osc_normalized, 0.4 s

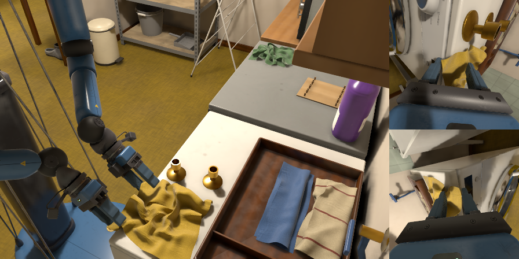R 392 -75 859, 76 0 -65, -65 0 -76, 37. L 403 61 863, 76 0 -65, 65 0 76, 60. Base. Camera 790 -402 1610, -34 66 -67, 89 46 0

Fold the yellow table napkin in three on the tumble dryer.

[0.001, 0.001, 0.006, 0.000, 0.000, 0.000, 0.20, 0.000, -0.002, 0.024, 0.000, 0.000, 0.000, -0.27, 0.000, 0.000, 0.000]
